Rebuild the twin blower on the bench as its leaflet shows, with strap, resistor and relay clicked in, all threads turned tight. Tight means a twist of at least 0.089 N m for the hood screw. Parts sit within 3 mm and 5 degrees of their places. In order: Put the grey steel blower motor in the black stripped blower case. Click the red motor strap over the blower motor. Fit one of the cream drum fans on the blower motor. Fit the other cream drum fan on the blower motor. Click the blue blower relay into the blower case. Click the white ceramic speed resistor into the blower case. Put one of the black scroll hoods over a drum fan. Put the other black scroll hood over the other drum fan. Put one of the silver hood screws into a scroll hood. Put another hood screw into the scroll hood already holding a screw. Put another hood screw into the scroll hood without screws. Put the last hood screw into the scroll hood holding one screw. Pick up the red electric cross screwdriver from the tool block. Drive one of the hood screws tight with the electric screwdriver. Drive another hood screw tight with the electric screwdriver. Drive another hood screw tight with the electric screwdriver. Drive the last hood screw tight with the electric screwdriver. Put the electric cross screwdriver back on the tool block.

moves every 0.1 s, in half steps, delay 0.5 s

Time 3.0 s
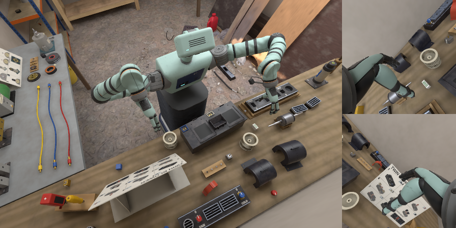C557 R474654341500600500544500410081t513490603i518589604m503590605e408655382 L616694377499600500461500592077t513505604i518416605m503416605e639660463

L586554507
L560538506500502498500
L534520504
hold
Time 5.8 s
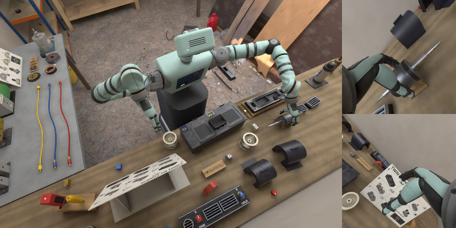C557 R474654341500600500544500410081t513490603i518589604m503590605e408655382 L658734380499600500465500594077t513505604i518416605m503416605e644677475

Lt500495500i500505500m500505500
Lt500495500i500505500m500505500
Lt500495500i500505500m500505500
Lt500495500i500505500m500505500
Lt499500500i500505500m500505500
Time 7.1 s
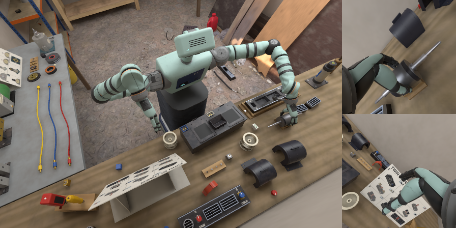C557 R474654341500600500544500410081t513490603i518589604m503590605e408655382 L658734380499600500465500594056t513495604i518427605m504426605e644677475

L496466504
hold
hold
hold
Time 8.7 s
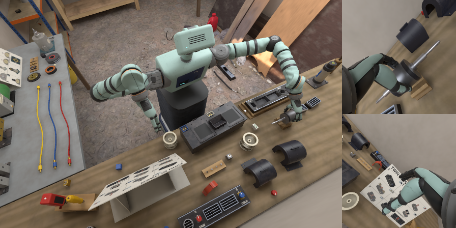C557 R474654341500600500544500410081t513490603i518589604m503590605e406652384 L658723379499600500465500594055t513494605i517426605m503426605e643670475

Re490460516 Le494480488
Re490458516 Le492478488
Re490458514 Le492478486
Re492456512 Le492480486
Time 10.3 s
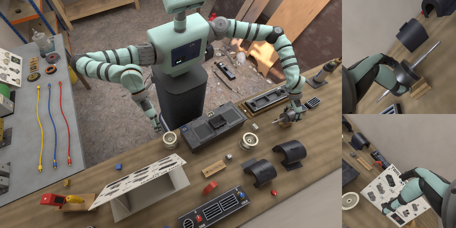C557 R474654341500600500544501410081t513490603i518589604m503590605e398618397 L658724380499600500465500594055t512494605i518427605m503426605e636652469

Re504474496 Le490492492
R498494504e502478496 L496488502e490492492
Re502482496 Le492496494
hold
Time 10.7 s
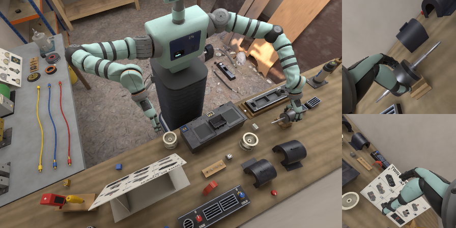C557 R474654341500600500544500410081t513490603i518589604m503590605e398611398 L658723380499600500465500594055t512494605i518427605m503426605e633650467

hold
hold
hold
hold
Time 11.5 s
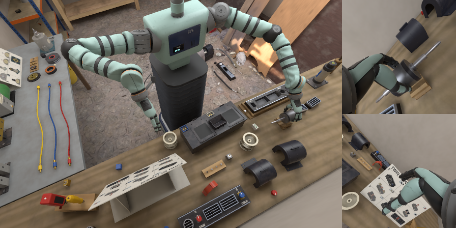C557 R474654341500600500544500410081t513490603i518589604m503590605e398604398 L658724380499600500465500594055t512494605i518427605m503426605e630648465

L406408495502496500500
L398402493502496500500
R496496502 L394406493502496500500t503466493e500450494
L386426491502496500500e494462480
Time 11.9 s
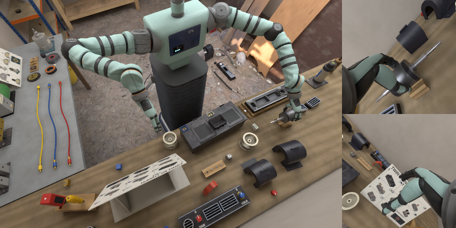C557 R474654341500600500544500410081t513490603i518589604m503590605e398604398 L653719379500600500464500593055t512494605i518427605m503426605e632643467

L378448491502494500500e488476464
L370470489e482492450
L366486489502496500500e474500436
L366492489502496500500e465504426
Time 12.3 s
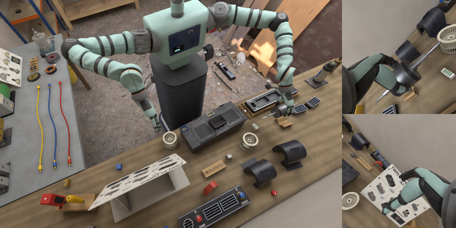C557 R474654341500600500544500410081t513490603i518589604m503590605e398604398 L632700378500600501461500592055t512494605i518427605m503426605e634632469

L368492491500496498500e459504424
L368492493500496498500e449504418
L368492491502496500500e437502414
L368492491502496500500e427502415
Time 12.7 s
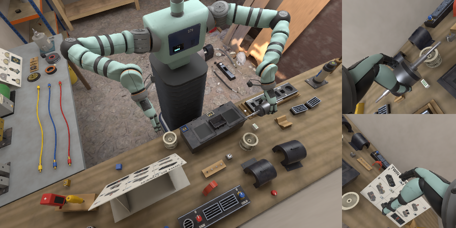C557 R474654341500600500544500410081t513490603i518589604m503590605e398603397 L605695375501600502457499590055t512494605i518427605m503426605e630629459

L376494493500496500500e421500423
L402508495e432510440
L436520496500498500500e450518462
L470528502e474524482
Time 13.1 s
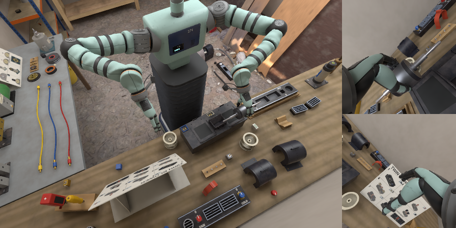C557 R474654341500600500544500410081t513490603i518589604m503590605e398603398 L576695373502600503454498589055t513494605i518427605m503426605e618631442

L494522504e490520494
L504512504e496512498
L502498504
hold
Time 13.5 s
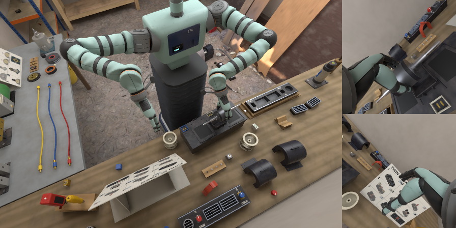C557 R473654341500600500544500410081t513490603i518589604m503590605e398603398 L555697371502600503452498588055t513494605i518427605m503426605e606631430

hold
hold
hold
hold
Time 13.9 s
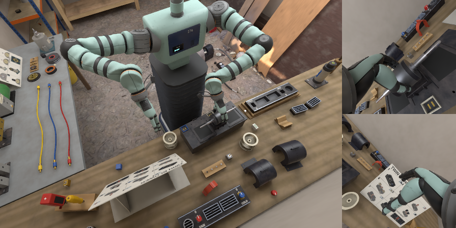C557 R474654341500600500544500410081t513490603i518589604m503590605e398603398 L553702371502600503451498587055t513494605i518427605m503426605e603636428

hold
hold
L502492504
L504492506
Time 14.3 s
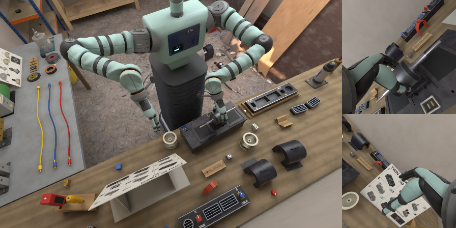C557 R473654341500600500544500410081t513490603i518589604m503590605e398603398 L553702371502600503451498587055t513494605i518427605m503426605e603636428

hold
hold
hold
L502504504500502500500
L504516506
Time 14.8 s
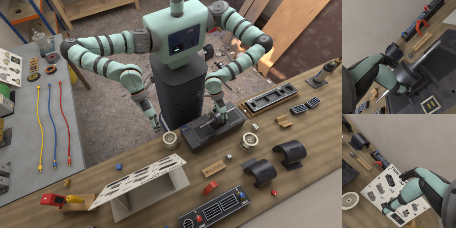C557 R473654341500600500544500410081t513490603i518589604m503590605e398603398 L553702372502600503451498587055t513494605i518427605m503426605e603636428

L504520506
L500518504
L500516504
L504514506500500502500
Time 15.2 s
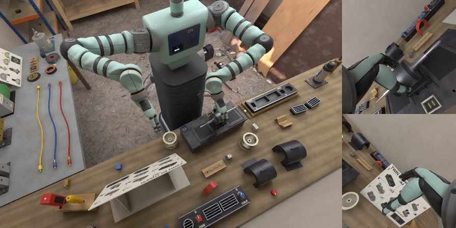C557 R473654341500600500544500410081t513490603i518589604m503590605e398603398 L554703372502600503452498587055t513494605i518427605m503426605e603636428

hold
hold
hold
hold
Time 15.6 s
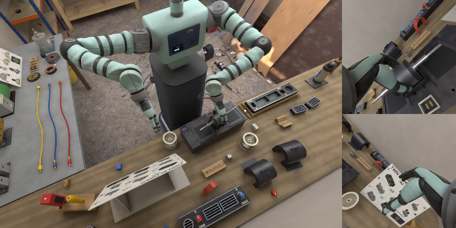C557 R473654341500600500544500410081t513490603i518589604m503590605e398603398 L553708372502600503453498588055t514494605i518427605m504426605e603640428

hold
L506496506
L506486506
L506478506
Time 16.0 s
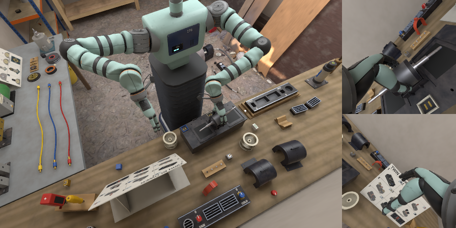C557 R473654341500600500544500410081t513490603i518589604m503590605e398603397 L553708372501600503453498588055t515494605i518427605m504426605e603640429

L504474506
L502480506
L498486504
hold
hold
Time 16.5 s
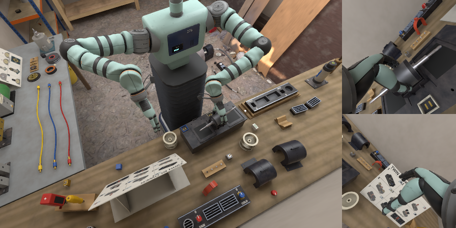C557 R473654341500600500544500410081t513490603i518589604m503590605e398603397 L554707372501600503453498588055t515494605i518427605m504426605e603639429

hold
hold
hold
hold
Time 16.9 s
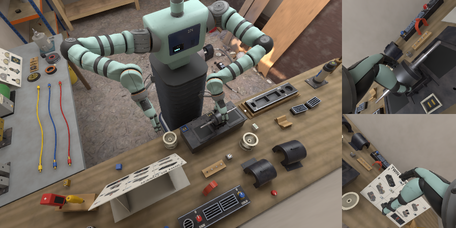C557 R474654341500600500544500410081t513490603i518589604m503590605e398603398 L554704372501600503452498588055t513494605i518427605m503426605e604638429

hold
L500506502498502500500
L502520502494502500500
L502520502t500466493
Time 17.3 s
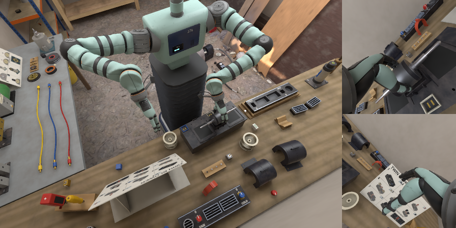C557 R473654341500600500544500410081t513490603i518589604m503590605e398603398 L554705372501600503452498588055t513494605i518427605m503426605e604638429

L502512504
L500502504
hold
hold
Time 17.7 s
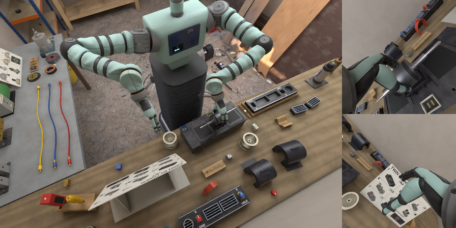C557 R473654341500600500544500410081t513490603i518589604m503590605e398603398 L554706372501600503453498588055t513494605i518427605m503426605e604638429

hold
hold
hold
L502502502t500482498i500512499m500506499
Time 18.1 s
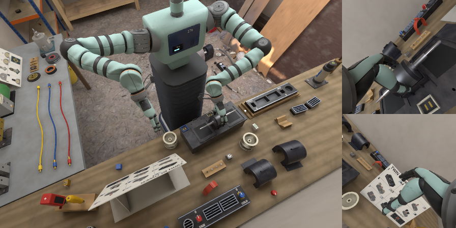C557 R473654341500600500544500410081t513490603i518589604m503590605e398603397 L554709372501600500453500588055t513494605i518427605m503426605e604641430

Lt500501500i500501500m500501500
Li500499500m500499500
Lt500501500i500498500m500498500
Lt500501500i500498500m500497500
Lt500501500i500497500m500497500
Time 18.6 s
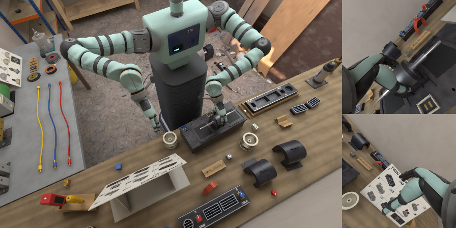C557 R473654341500600500544500410081t513490603i518589604m503590605e398603397 L554709372501600500453500588055t512494605i518427605m503426605e604641430

Lt500506500i500494500m500494500
L500496504t500505500i500496500m500496500
Lt500503500
hold
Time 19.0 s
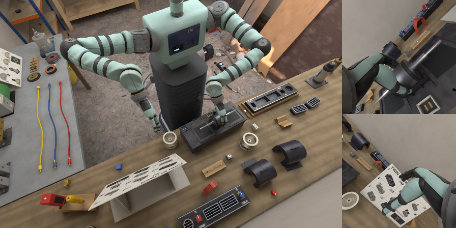C557 R473654341500600500544500410081t513490603i518589604m503590605e398603397 L554710372501600501453500588061t513498605i518425605m503424605e604642430

Lt500499500
hold
Li500499500
hold
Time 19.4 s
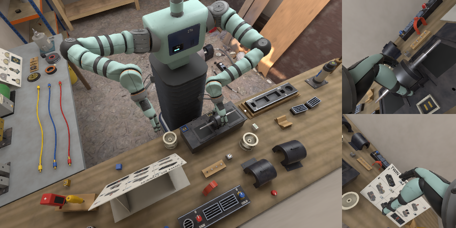C557 R473654341500600500544500410081t513490603i518589604m503590605e398603397 L554710372501600501453500588070t512503605i518420605m503420605e604642430

hold
L502466502
L506436504500502500500
L534422520500512500500
L566420534500522500500e576440561
L588424543500528502500
L598430549502532502500
L604442551502534500500
L608456551500534500500
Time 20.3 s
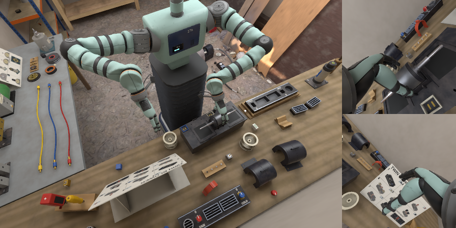C557 R473654341500600500544500410081t513490603i518589604m503590605e398603397 L555701372501600500455500589070t513502605i518419605m503419605e609635432

L612474553500534500500
L616488555502534500500
L616496555502532500500
L616500555500532500500
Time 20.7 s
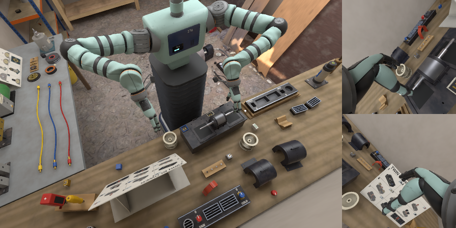C557 R474654341500600500544500410081t513490603i518589604m503590605e398603397 L572687380500600500472500596070t513502605i518419605m503419605e623626448

L616504555500532500500
L614510553500532500500
L610514551500532500500
L602516547500532500500
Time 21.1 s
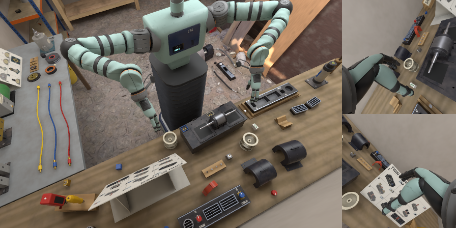C557 R474654341500600500544500410081t513490603i518589604m503590605e398603397 L599681392501600501501499600070t512502605i518419605m503419605e635620482

L578512537500526498500
L552508528500516498500
L524502514500508500500
hold
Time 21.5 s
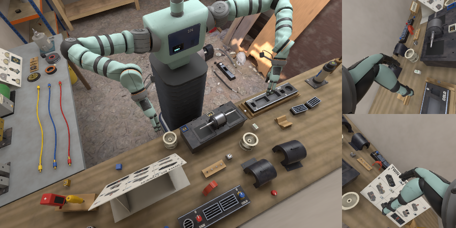C557 R474654341500600500544500410081t513490603i518589604m503590605e398603397 L622683402500600500522500598070t512502605i518419605m503419605e636619495

hold
hold
L498498502
hold
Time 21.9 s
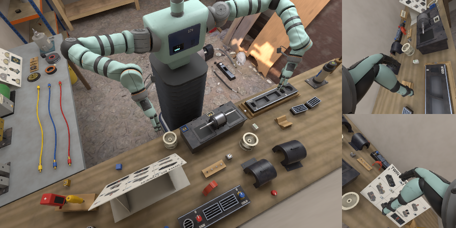C557 R474654341500600500544500410081t513490603i518589604m503590605e398603397 L641686411500600500540500592070t512502605i518419605m503419605e636622499

hold
L498500502
hold
hold
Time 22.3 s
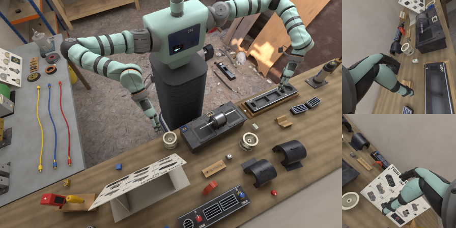C557 R474654341500600500544500410081t513490603i518589604m503590605e398603397 L641686411500600500541500591070t512502605i518419605m503419605e636622499

hold
B501502504
B505507515
B510514531
L508502500500500500500 B515521546
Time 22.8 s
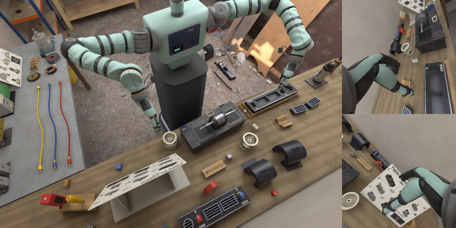C557 R474654341500600500544500410081t513490603i518589604m503590605e398603397 L641687411500600500541500591070t512502605i518419605m503419605e636623499

B519527558
B521531565
B521532568
B521531566
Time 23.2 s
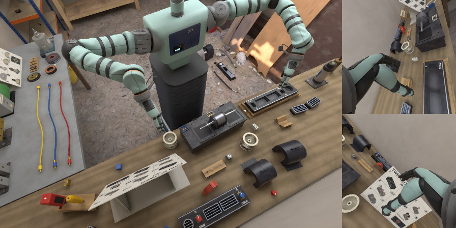C557 R482654339501600500548500413081t513490603i518589604m503590605e406603392 L646686417501600500536500593070t512502605i518419605m503419605e638623505

B519528559
B516523549
B511517536
B506509520
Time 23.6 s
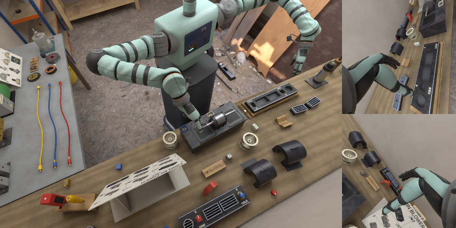C557 R527654336499600500564501423081t513490603i518589604m503590605e439603373 L672687443500600500518500598070t512502605i518419605m503419605e646623528

hold
hold
hold
hold
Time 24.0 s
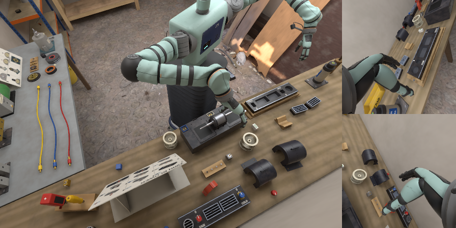C557 R559654340499600500575500434081t513490603i518589604m503590605e466603363 L687687468500600500503500600070t512502605i518419605m503419605e648622548

hold
hold
hold
hold
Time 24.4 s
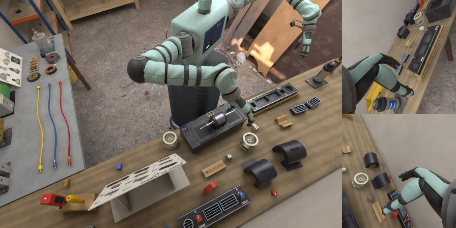C557 R560654340500600500576500435081t513490603i518589604m503590605e469604363 L687686470501600500501500600070t512502605i518419605m503419605e648622550

hold
hold
R490518484500516500500t500505501i500495501m500494500
R484538466500534500500t500511501i500489501m500489500
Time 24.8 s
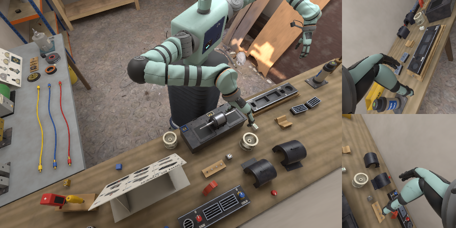C557 R561654340500600500576500435081t513490603i518589604m503590605e469603362 L688687470500600500501500600070t512502605i518419605m503419605e648623549

R478554454500546500500t500511501i500488501m500488500
R474564446500554500500t500512500i500489500m500488500
R470568442498558500500t500511500i500489500m500488500
R468568442498560500500t500512500i500489500m500488500
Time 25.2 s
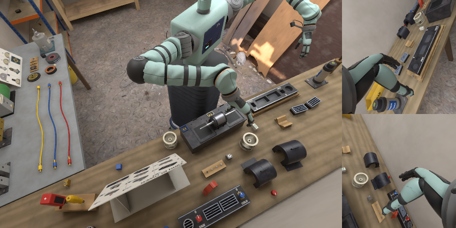C557 R560656339500600500572500431081t513491604i518588605m503588605e469604362 L687686470500600500501500600070t512502605i518419605m503419605e648623549

R470568442498558500500t500512500i500489500m500488500
R472570442498558500500t500511500i500489500m500489500
R470570442498560500500t500509500i500494500m500495500e556514476
R470568442498560500500t500503500i500496500m500496500
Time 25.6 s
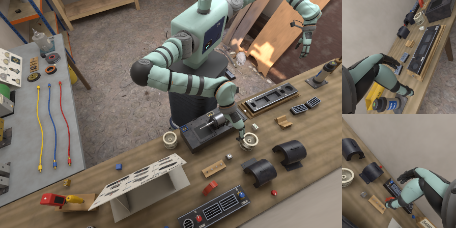C557 R556667329500600501546501411059t513504605i518574606m503575605e472605360 L687687470500600500501500600070t512502605i518419605m503419605e648623549

R472568442498558500500t500499500m500499500
R470570442500558500500t500506498i500494498m500496499
R470568442500558500500t500502500i500499500m500499500
R470568442498560500500t501507499i500495499m500498499
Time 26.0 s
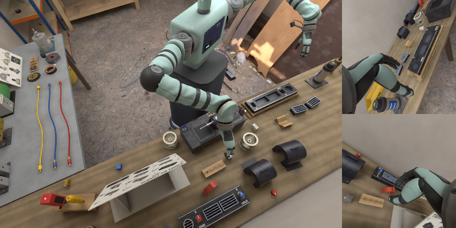C557 R548685314500600501497501400029t513518605i518560606m503560605e483609354 L687687470500600500501500600070t512502605i518419605m503419605e648622549

R472568442498558500500t500499501i500502501m500501501
R474562446498554500500m500501500
R478550458498544500500
R484534472498532500500
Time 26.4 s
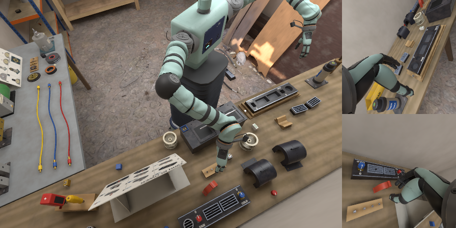C557 R542701301500600501455501411022t513522604i518556605m503557605e496616350 L687687470500600500501500600070t512502605i518419605m503419605e648622549

R490516486498516500500
hold
hold
hold
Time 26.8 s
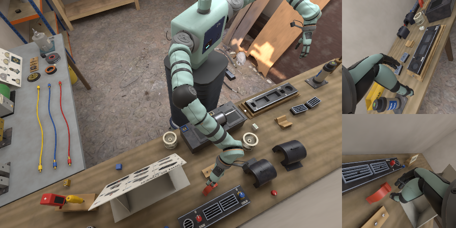C557 R537715290500600501424501435023t513522605i518557606m503558605e509629348 L687687469500600500501500600070t512502605i518419605m503419605e648622549

hold
hold
hold
hold
